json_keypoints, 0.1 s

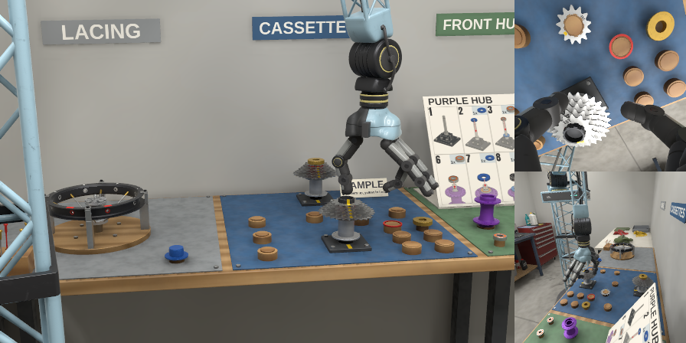R 637 287 116, -1 -1 -100, 72 -70 0, 66, tips 0 -54 176, 30 124 157, 0 35 163, -30 124 156. Base. Camera -48 -920 489, 32 92 -24, 94 -33 -2
{"arm": {"points": [637.8, 288.4, 235.8, 606.0, 317.4, 115.8, 667.7, 257.6, 115.8], "thumb": [0.0, -54.0, 175.7], "index": [30.3, 124.4, 156.9], "middle": [0.0, 35.2, 162.8], "ring": [-30.3, 124.4, 156.5]}, "base": [0.0, 0.0, 0.000]}

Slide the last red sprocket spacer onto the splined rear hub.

{"arm": {"points": [654.5, 293.8, 224.0, 628.4, 320.3, 103.9, 679.8, 265.1, 104.2], "thumb": [0.0, -43.5, 168.2], "index": [30.3, 124.0, 157.4], "middle": [0.0, 33.6, 160.0], "ring": [-30.3, 124.0, 157.2]}, "base": [0.1, 0.0, 0.000]}
